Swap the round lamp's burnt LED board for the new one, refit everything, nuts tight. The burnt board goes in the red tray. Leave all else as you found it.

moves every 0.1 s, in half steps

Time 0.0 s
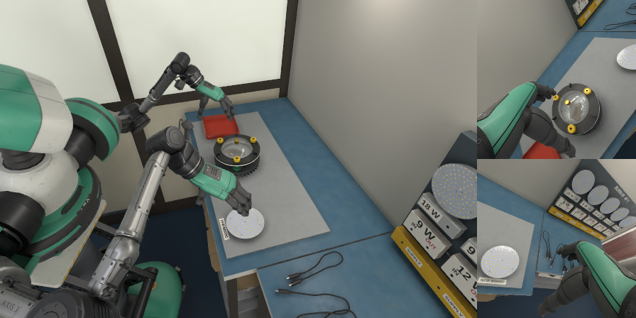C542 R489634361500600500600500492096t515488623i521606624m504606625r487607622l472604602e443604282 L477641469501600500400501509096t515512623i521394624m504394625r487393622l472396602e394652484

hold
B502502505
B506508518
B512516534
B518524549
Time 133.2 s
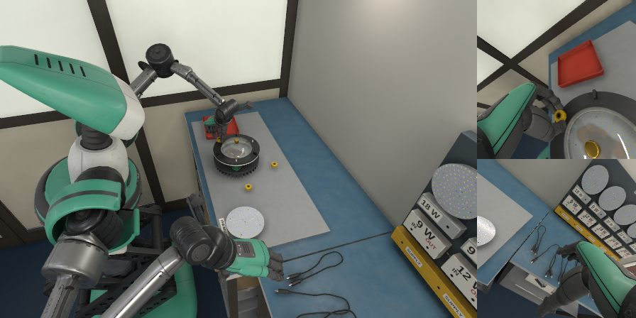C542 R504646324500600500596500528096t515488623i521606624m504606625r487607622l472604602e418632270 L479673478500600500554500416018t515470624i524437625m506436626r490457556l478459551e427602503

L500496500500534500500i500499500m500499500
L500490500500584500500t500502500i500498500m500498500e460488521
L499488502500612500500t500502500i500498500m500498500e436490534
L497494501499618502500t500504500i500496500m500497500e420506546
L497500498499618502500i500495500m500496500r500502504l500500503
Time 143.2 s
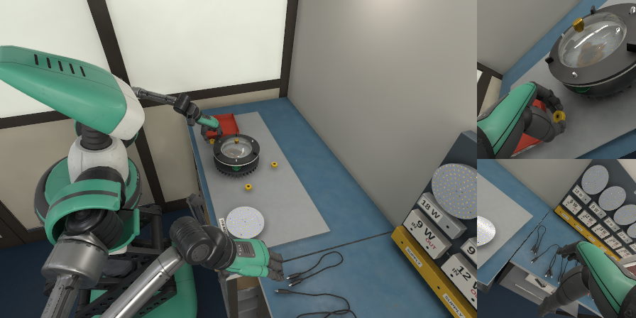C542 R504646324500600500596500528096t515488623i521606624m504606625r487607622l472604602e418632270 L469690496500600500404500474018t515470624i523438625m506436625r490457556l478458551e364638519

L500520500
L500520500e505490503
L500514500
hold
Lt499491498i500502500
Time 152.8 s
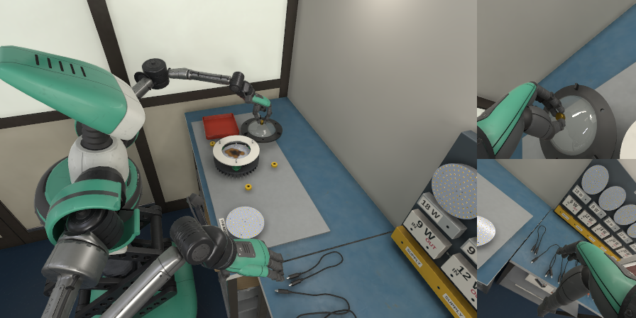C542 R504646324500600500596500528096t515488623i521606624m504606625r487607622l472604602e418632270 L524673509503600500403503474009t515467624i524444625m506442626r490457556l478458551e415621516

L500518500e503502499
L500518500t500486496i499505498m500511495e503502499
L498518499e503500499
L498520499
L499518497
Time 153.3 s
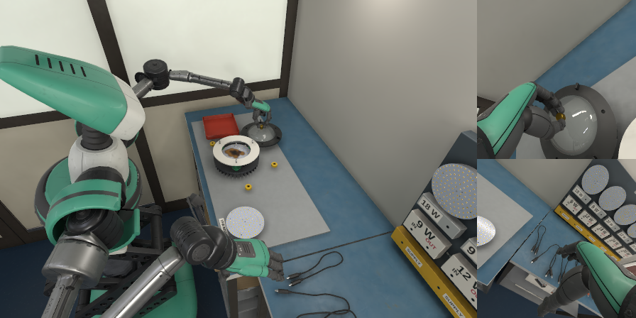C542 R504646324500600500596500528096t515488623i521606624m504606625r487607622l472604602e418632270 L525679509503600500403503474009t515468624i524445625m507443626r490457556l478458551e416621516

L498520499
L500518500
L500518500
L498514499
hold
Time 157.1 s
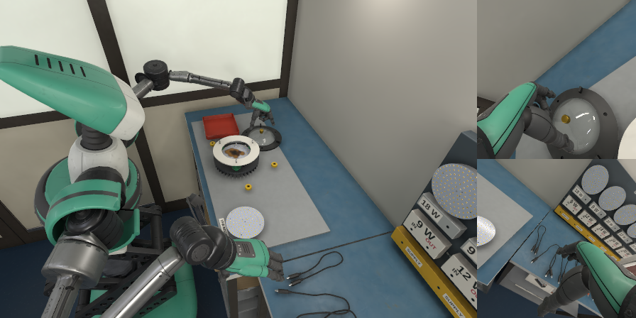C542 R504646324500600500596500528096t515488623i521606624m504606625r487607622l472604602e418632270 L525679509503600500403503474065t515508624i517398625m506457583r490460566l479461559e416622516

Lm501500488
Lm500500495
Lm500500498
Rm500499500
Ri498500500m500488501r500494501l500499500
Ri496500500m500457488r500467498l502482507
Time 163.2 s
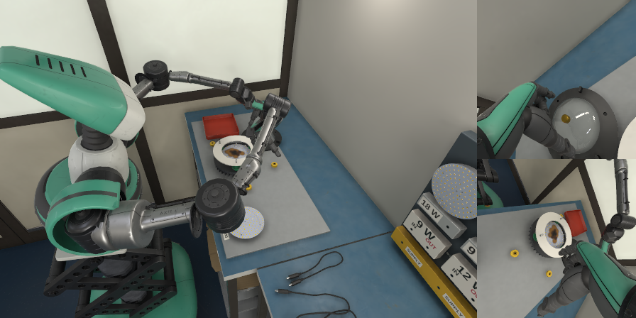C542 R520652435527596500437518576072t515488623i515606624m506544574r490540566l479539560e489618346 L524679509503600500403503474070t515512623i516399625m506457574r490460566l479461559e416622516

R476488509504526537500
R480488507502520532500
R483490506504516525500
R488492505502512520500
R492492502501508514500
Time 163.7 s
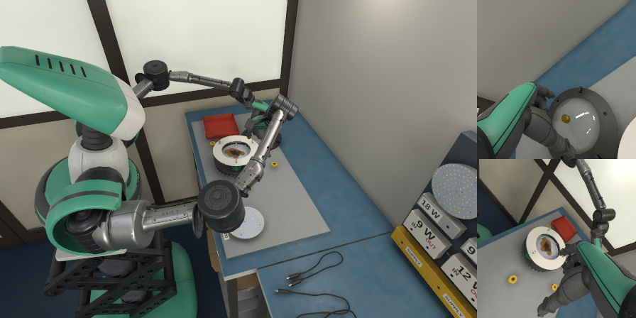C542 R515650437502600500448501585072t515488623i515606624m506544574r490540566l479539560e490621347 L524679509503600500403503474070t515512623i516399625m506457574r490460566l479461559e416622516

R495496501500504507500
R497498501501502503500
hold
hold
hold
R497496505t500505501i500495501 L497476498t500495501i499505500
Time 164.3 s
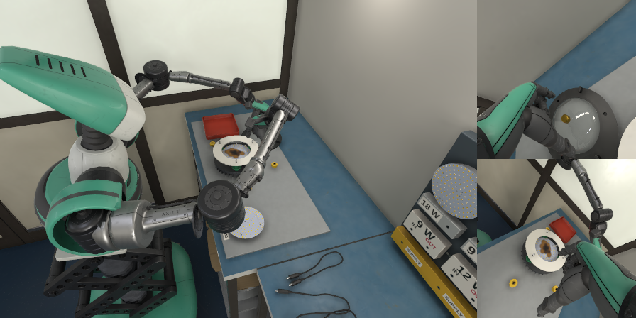C542 R514649437500600500449500586072t515488623i515606624m506544574r490540566l479539560e490621347 L524679509503600500403503474070t515512623i516399625m506457574r490460566l479461559e416622516

R494496510t500511502i500489502 L488458493500504500500t500489501i499510500
R487512518t500512501i500488501 L469462482499528502500t500487501i499509500e471492511
R484534523t500511499i500487495e499508509 L447480467501554503500t500488499i500505498e454500519
R483550529t500510494i500489490e501514510 L431494455499572502500t500489493i500507490e442512517
R482554531t500511487i501488483 L421500449499580502500t501487484i501511483
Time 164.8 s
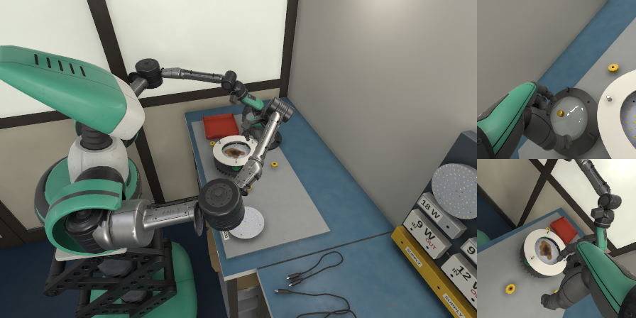C542 R511655442500600500449500586045t515505623i516586620m506544574r490540566l479539560e490622350 L514672502502600500400502508045t515494623i515413623m506457574r490460566l479461559e406622520

R481560533t501511484i500496492 L416504446498582503500t501490484i501509484
R482556531t500504491i500497493 L416502446498582503500t500497498i500502499m500500499
R484552528t499501497i499500499 L416502446499582502500t500499497i500500498m500500499
R484546523t499507500i500492498m500500499r500500498l500501499 L419502448499578502500t499499499i500502498
R489534519t500502498i500499499m500500501r500500499l500501500 L435502457499564502500t500494496i501506495m500500498r500500498l500499498
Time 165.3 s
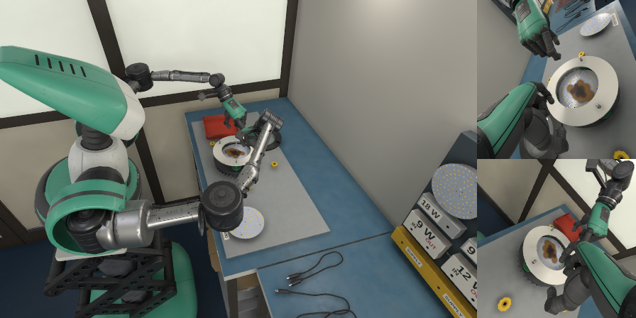C542 R507669449500600500449500586032t515514610i516579609m506544574r490540566l479539560e490630354 L494673490501600500427501568031t516485610i515421611m506456574r490460566l479461559e395627522

R492524514t500506499i501494498m500500499l500500499 L454502471499546502500t500492498i501508497m500500497r500500497l500500497
R496512507t501498498i500503499m500500501r500500501l500500501 L477500484501526503500t500499498i500500499m500500501r500500501l500500501e500494500
Lt500504499i499496500r500500502l500500502
hold
hold
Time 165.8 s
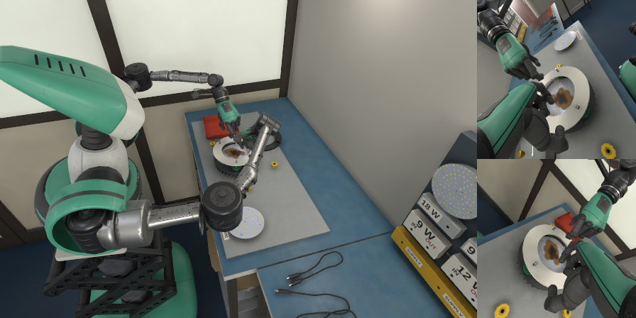C542 R505673452500600500449500586029t516516607i516578608m506544575r490540566l479539560e489631356 L486673484501600501449500586029t516483607i516423607m506457574r490460566l478461559e395627522

R498516499 L498518503i500499500
R497532498e502508497 L499534506
R498536499 L499536506
R498530499 L501530503
R498528499 L499528502
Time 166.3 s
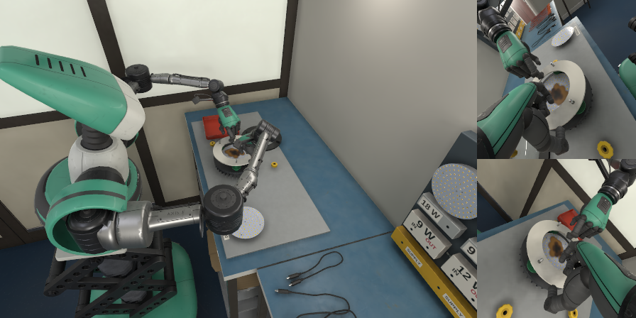C542 R505680452500600500449500586030t516516607i516578608m506544575r490540566l479539560e489634355 L486680486500600500449500586030t516484607i516422607m506456574r490460566l478461560e395628522

R498526499 L498524499
R500514500 L500514500
L500504500
hold
R498500499
hold
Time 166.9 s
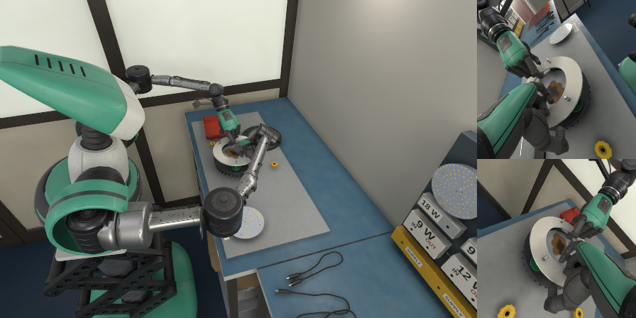C542 R505684452500600500449500586030t516516607i516578608m506544575r490540566l479539560e489636355 L486684486500600500449500586030t516484607i516422607m506456574r490460566l478461560e395629522

hold
Rt500504499i500496500 Lt501495499i501505500
hold
Rt500505499i500495500 Li500505500
Rt501504500i501495500 Lt500497500i500505500
Ri501495500 Lt500497500i500505500
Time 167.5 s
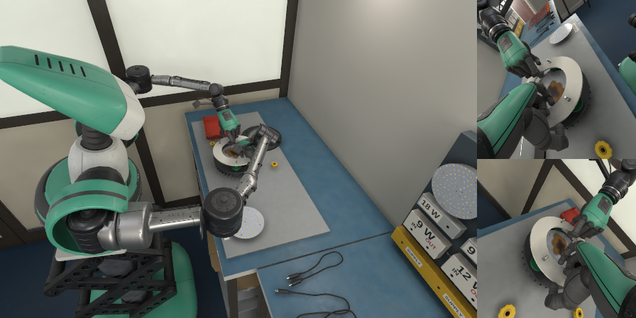C542 R505684452500600500449500586022t516521606i517572608m506544575r490540566l479539560e489636355 L486684486500600500449500586022t517479606i517428607m506456574r490460566l478461560e395629522

Ri501495500 Li500505500
Rt500501500i500500499 Lt500498500i500499500
Rt500503500i500501500 Lt501497500
Rt500503500 Lt500499500i500503499
Rt500504500 Lt500497499i501508498m500500498r500500498l500500498
Lt500495498i502510497m500500497r500500497l501500497
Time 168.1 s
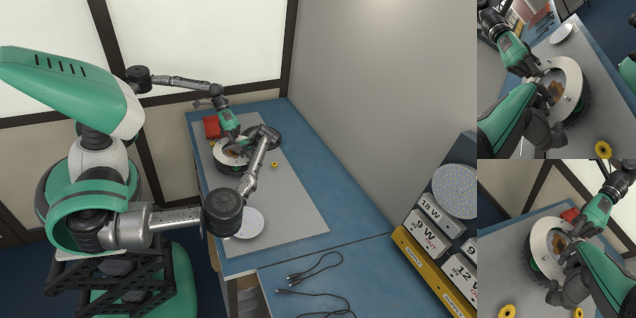C542 R505684452500600500449500586017t517525607i517572608m506544575r490540566l479539560e489636355 L486684486500600500449500586018t517476606i517430608m506456574r490460566l478461560e395629522

Lt500494498m500500497r500500497
Rt500499499i500497499 Lt500492498i501508497m500500497r500500497l501499497
Rt500501499i500495498m500500498r500500498l500500498 Lt501492498i501508497m500500497r500500497
R500496500m500500497r500500497 L500496500m500500497r500500497l500500498
R500492500t500502499m500500497r500500497l501500497 L500492500m500500497r500500497l500500498
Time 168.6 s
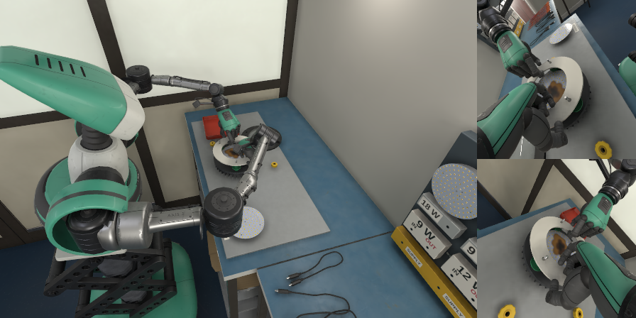C542 R505684452500600500449500586016t517526606i517571608m506544573r490540564l478539558e489636355 L486683486500600501449500586016t517476606i517432608m506456568r490460561l479460555e395629522

R500488500t501503499i501495499m500500497r500500497 L500488500
R500484500t501504499m500500497r500500497l501500498 L498484499m500500497r500499497l500499498
R499480497t501505498i501494498m500500497r500500497l500500498 L498482499
R499480497t500506498i501493498m500500497l500500498 L500482500m500500497l500499498
R500480500t500507498m500500497r500501498l500500498 L499482502
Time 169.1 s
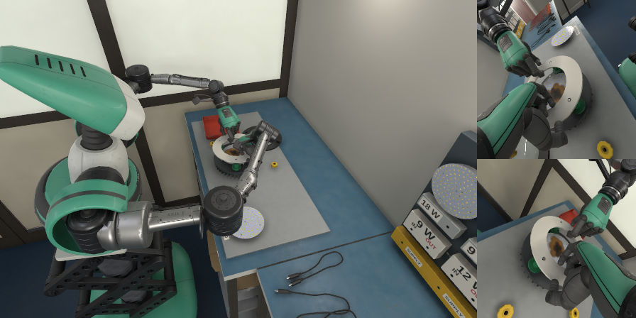C542 R505680452500600500449500586016t517526606i517571608m506544569r490540561l479540555e489634355 L486680485500600501449500586016t517475606i517432608m506456565r490459557l478459552e395628522

R500480500i501492497m500500497r500501498l500501498 L499480502m500499498r500499499l500499499
R500486500i501491497m500500497r500501498l500501498 L500484500
Rr500501498l500501498 L500492500
R501498498m500501498l500501498 Lr499498499
hold
Rr499501499l500501499
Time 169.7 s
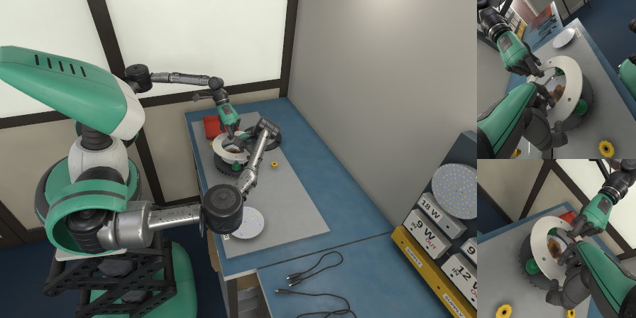C542 R505677452500600500449500586017t517526606i517571608m506545564r490542557l478541551e489633355 L486677486500600501449500586017t517475606i517432608m506455562r490457556l478458551e395628522

R501486498 L499486497
R503464495e499478497 L503464495
R517458475500502500500e503476483 L520458477500502500500
R539472444500504500500e505486459 L546472448500504500500e557478489
R560490421500506500500e504498445 L567488425499506502500e583478481
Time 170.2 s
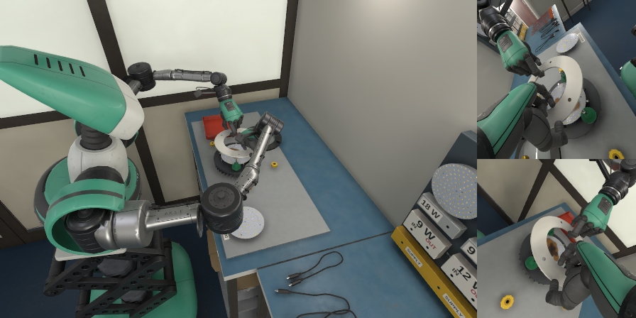C542 R509670446500600500450500587017t517526607i517571608m506545563r490542557l478542551e490629351 L491670480500600500451500587017t517475606i517432608m506455562r490457556l478458551e401625521

R570496411500508500500e502502441 L579494416500508500500e593482471
R571498407500510500500e501504443 L579500412500508500500e598486462
R568498408500508500500e501504447 L578500414498508499500e596490454
R568498408500508500500e498502455 L578500414499508497500e594494446
R571500407500508500500e496502463 L579500412501508498500e594498439
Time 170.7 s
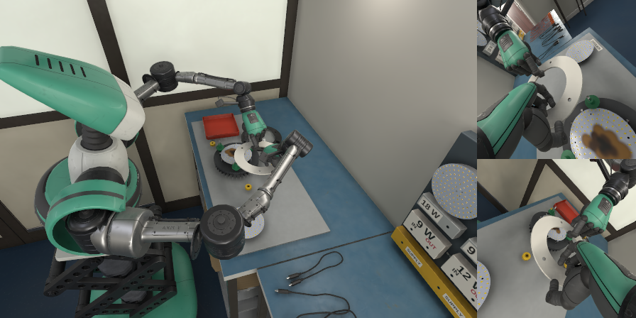C542 R528670422500600500457500590017t517526607i517571608m506545563r490542557l478542551e490630336 L512669457499600500457500590017t517475606i517432608m506455562r490457556l478458551e427621510

R571498407498508499500e496498472 L580498410501508498500e589498427
R571500407498508499500e498498480 L579502412499508497500e585504418
R563502416500508500500e498498487 L573504422499506497500e575508419
R549510432500508500500 L561510436498506499500e559512423
R534514453 L542516455498506499500
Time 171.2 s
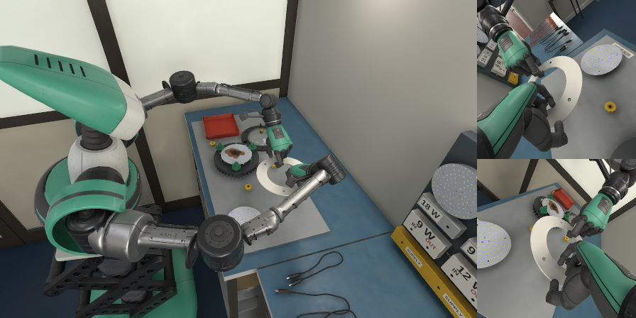C542 R545671399500600501464499593017t517526607i517571608m506545563r490542557l478542551e489630330 L532670435499600500464500593017t517475606i517432608m506455562r490457556l478458551e449622488

R521516473498502499500 L522518474
R512516488 L511518490501500498500
R505518496 L505518496
R503520495 L504520498
R502520497 L504522498
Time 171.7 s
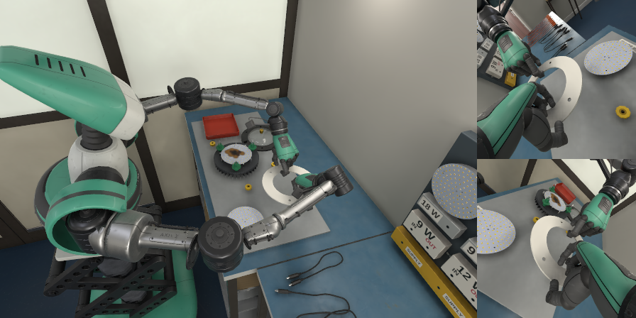C542 R548676395500600500465500594017t517526607i517571608m506545563r490542557l478542551e489632331 L536675431500600500465500594017t517475606i517432608m506455562r490457556l478458551e452625483

R501520498 L501522498
R500520500 L500520500
R500520500 L499520502
R500520500 L499520502
R500522500 L498522499
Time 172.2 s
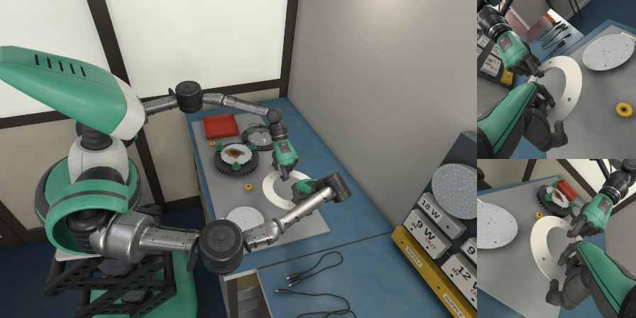C542 R549682395500600500465500594017t517526607i517571608m506545563r490542557l478542551e489635331 L536681431500600500465500594017t517475606i517432608m506455562r490457556l478458551e453629483

R500522500 L498522499
R498520499 L500520500
R498520499 L499520502
R500520500 L498520499
R500520500 L500520500e498504499
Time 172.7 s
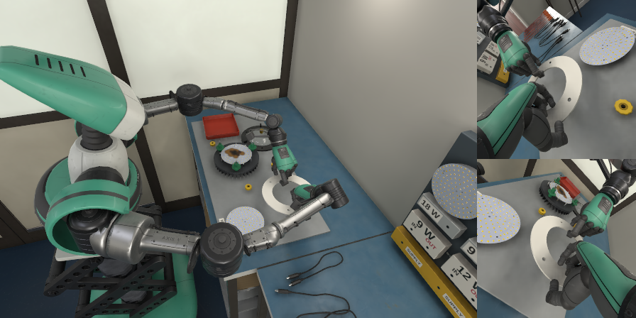C542 R549688395500600500465500594017t517526607i517571608m506545563r490542557l478542551e489638331 L536687431500600500465500594017t517475606i517432608m506455562r490457556l478458551e453632482

R500520500 L500520500e501504498
R500522500 L497520501e500508500
R498522499 L498522499e500510500
R498520499 L500520500
R498522499 L498522499
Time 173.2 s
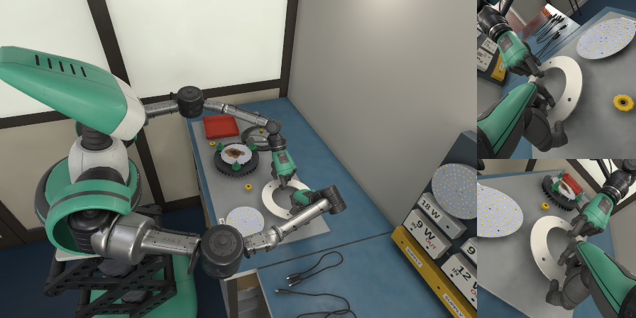C542 R548694394500600500465500594017t517526607i517571608m506545563r490542557l478542551e489641331 L536693431500600500465500594017t517475606i517432608m506455562r490457556l478458551e453634482

R500518500e500500504 L500520500
R500520500 L499520502
R500520500 L499520502
R498518499 L498518499
R501506498
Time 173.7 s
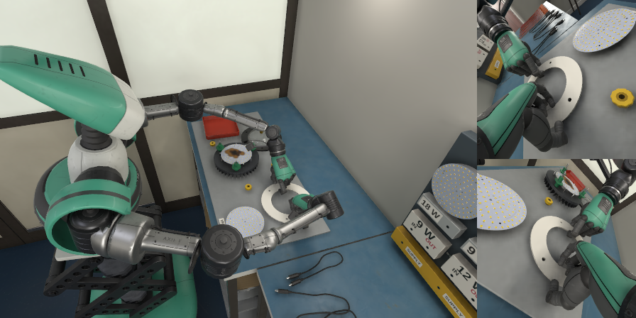C542 R548699395500600500465500594017t517526607i517571608m506545563r490542557l478542551e489642332 L536699431500600500465500594017t517475607i517432608m506455562r490457556l478458551e453637481

hold
Lt499497498i501505499m500500501r500500501
Lm500500502r500501502l501501501
Li501504499m500500503r500501502l501501502
Rt501506498i501494498r500501499 Lt499498499i500504499
Rt500502499i500498499r500500499 Lt500499500i500502500m500500499r500500499l500499500
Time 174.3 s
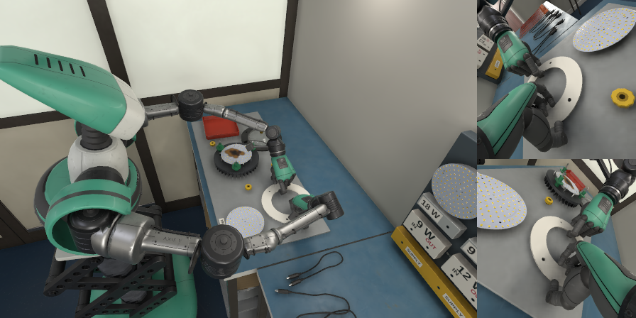C542 R549699395500600500465500594017t517526607i517571608m506545563r490543556l478542551e489642332 L536699431500600500465500594017t517475606i517431608m506455565r490458558l479459553e453637481

Rt500499500i500501500r500499500 Lt500501500i500500499m500500498l500499499
Rt500498500r500500501 Lt500501500i500499500r500499499
R500500500t500497500i500502500 Lt500502500i500498500r500499499l500500499
Rt499495500i499504500m500500501r500500501l500500501 Lt500503500i500497500
Rt499492501i499507500m500499505r500499504l501498503 Lt499506500i499493500m500500501r500501501l500501501
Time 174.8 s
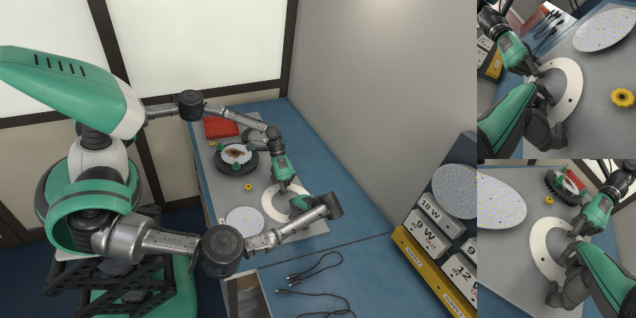C542 R549699394500600500465500594023t516522607i516574608m506545564r490542557l478542552e489642332 L536699431500600500465500594021t517478607i517429608m506455563r490457556l478458551e453637481

Ri499505499m500498507l500499503 Lt499506500i499491499m500501505r500502503l501502503
Rt500496500m500499507l500499504 Li499491499m500502507r500503504l501503504
Rm500500505r500500502l500499503 Li499494500m500501507r500501506l501501505
R500496500m500500504r500500502l500500503 L500496500i500500501m500500506
R500484500r500500502 L499484502i500502501r500500504l500500503
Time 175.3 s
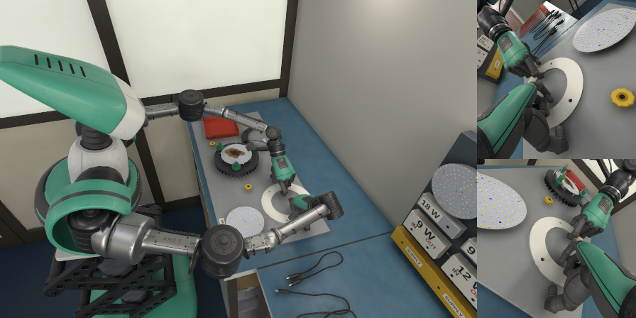C542 R549699394500600500465500594029t516516607i516578607m506543573r490541562l478540556e489642332 L536699431500600500465500594030t516484607i516419607m506457572r490459563l479461557e453637481

R499470497r500500502l501500502 L498470503i500503500
R501464491r500500502 L497464510r500500502l500500502
R503466488r500500502 L496466511
R502480492l500499501 L496480507r500500501
Rr500499501
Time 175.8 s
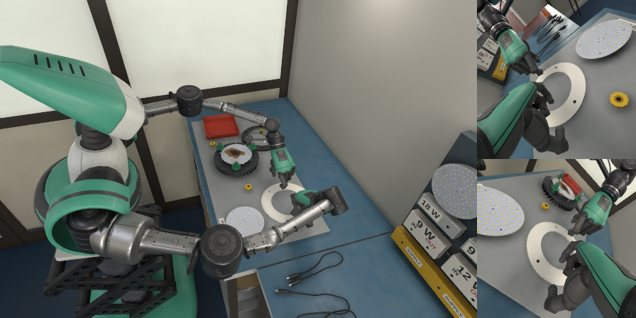C542 R549692393500600500465500594029t516516607i516578607m506543574r490541565l478540559e489639331 L535692433500600500465500594029t516484607i516422607m506457574r490460566l478461559e452633484

R500500500r500499501
hold
R500498500
Lt501502504i500497506m500500505
Lt502509512i501488514m499496522
Lt502518516i504479516m498473543
